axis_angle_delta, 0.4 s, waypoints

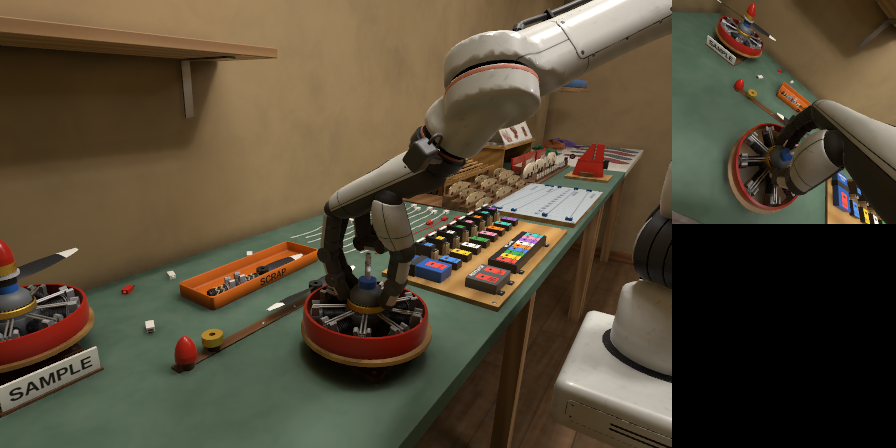R 397 384 84, -1 -5 -100, 100 -1 -1, 40, tips 21 35 177, 33 96 178, 9 96 178, -14 57 94, -30 56 85. Base. Camera 111 821 334, 59 -76 -29, -79 -62 1

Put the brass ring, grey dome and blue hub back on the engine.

position: -0.2 -0.1 0.1; rotation: -0.55 0.78 -0.30 0.2; gripper: 3.8; thumb: 0.1 0.1 0.0; index: 0.0 0.0 0.0; middle: 0.0 -0.1 0.0; ring: 0.0 0.0 -0.1; little: 0.0 0.0 0.0
base: 0.0 0.0 0.0
